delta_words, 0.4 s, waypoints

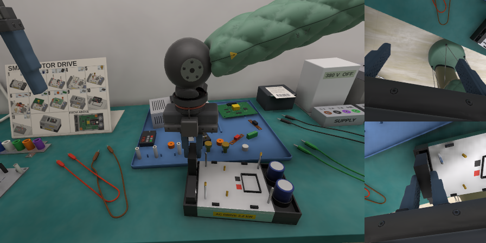R 4 292 329, 0 100 -1, 99 0 -12, 18. L -255 68 215, 0 100 0, 99 0 16, 110. Camera 1251, -4 53 85, 100 7 0

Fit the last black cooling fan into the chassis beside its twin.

R down 5 tipright 1 close 18 L right 0 tipaway 0
